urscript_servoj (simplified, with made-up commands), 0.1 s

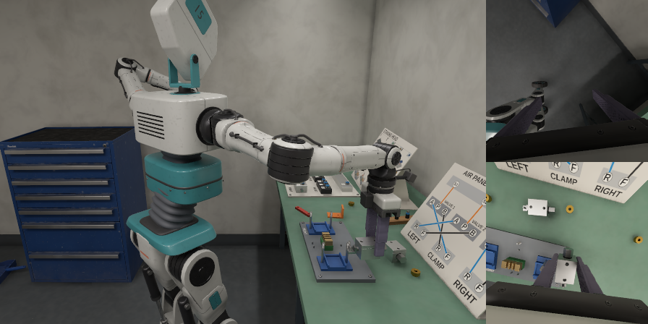R joints 94 110 -101 101 -93 83 29, 255 -606 112, 0 0 -100, -62 -79 0, 44. L joints -10 122 4 123 -66 68 -48, 345 369 210, 0 0 -100, 98 17 0, 128. Torso joints 393. Base. Camera -550 -954 602, 65 70 -29, 73 -68 -2
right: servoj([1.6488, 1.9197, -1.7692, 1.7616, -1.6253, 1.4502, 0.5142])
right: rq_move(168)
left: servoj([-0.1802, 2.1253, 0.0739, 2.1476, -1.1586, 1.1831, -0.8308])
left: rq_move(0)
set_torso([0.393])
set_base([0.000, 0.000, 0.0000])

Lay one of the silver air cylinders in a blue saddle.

right: servoj([1.6397, 1.9590, -1.7218, 1.8584, -1.6159, 1.4960, 0.9735])
right: rq_move(192)
left: servoj([-0.1776, 2.1249, 0.0737, 2.1475, -1.1572, 1.1849, -0.8316])
set_torso([0.392])
